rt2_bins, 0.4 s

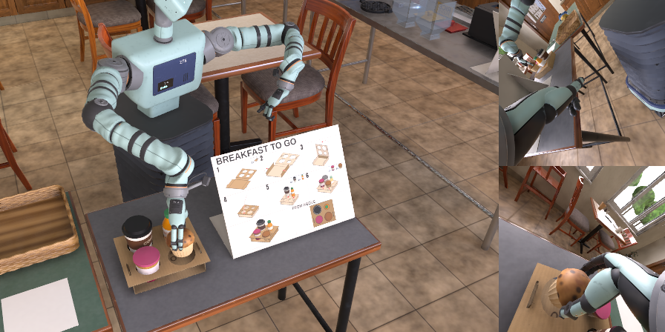R 696 -400 891, 0 0 -100, 70 -71 0, 63, tips 12 -1 105, 17 74 105, 4 75 106. L 407 244 883, -1 10 -99, -14 98 10, 0, tips 54 -81 67, 19 -56 81, 4 -58 86. Base. Camera 1526 -914 1853, -59 54 -60, 67 74 1

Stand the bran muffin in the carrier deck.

0 128 127 105 128 128 128 103 129 129 128 128 128 128 128 128 128 128 128 128 128 128 128 255 128 128 128 128 128 128 128 128 128 128 128 128
